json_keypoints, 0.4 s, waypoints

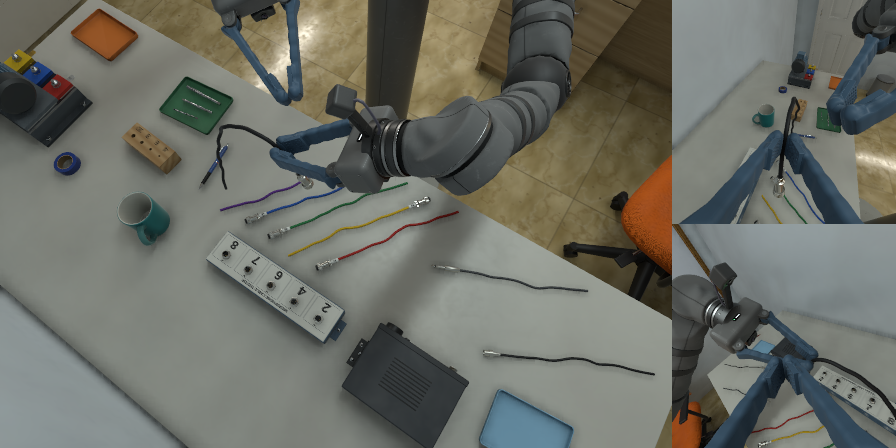R 549 -104 458, 78 46 -42, 42 -89 -19, 0. L 605 -106 402, -13 -86 -49, -98 20 -9, 4. Camera 869 40 897, -32 -11 -94, -18 98 -5
{"right": {"points": [455.3, -159.2, 508.5, 544.7, -94.7, 459.9, 553.2, -112.5, 456.1]}, "left": {"points": [620.7, -2.2, 461.2, 593.1, -103.1, 401.1, 616.8, -107.9, 403.2]}}

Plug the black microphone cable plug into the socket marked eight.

{"right": {"points": [436.7, -171.8, 495.7, 522.9, -119.7, 429.7, 527.4, -138.5, 423.8]}, "left": {"points": [620.6, -2.2, 461.3, 595.2, -103.6, 401.4, 614.7, -107.6, 403.2]}}
